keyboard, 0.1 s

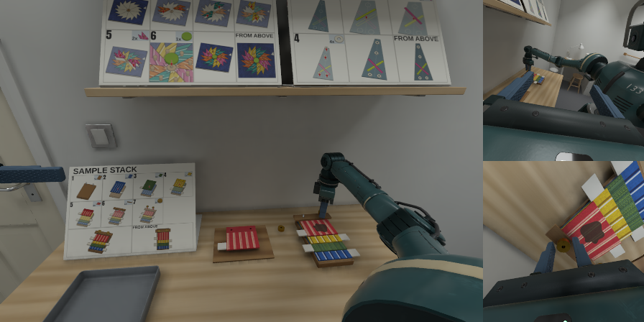R 313 464 589, -1 100 -2, -41 -2 -91, 34. L -256 120 178, 98 7 19, 19 -3 -98, 110. Base. Camera 535, 0 39 92, 100 0 0

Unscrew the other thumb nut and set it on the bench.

R> x14
